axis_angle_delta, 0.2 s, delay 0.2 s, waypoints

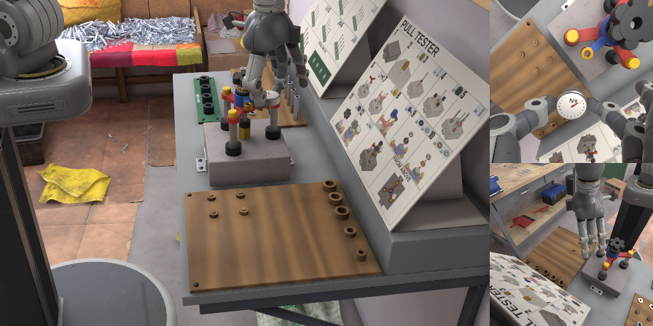R 525 -176 236, 2 1 -100, 75 66 2, 39, tips 0 -32 176, 30 95 176, 0 30 178, -30 95 176. Camera 220 -1124 716, 22 81 -55, 97 -26 0

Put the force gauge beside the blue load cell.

position: -2.5 6.3 3.0; rotation: 0.03 0.03 -1.00 10.9; gripper: 2.5; thumb: 0.0 1.3 -0.4; index: 0.0 0.0 0.0; middle: 0.0 -2.0 -0.6; ring: 0.0 0.0 0.0
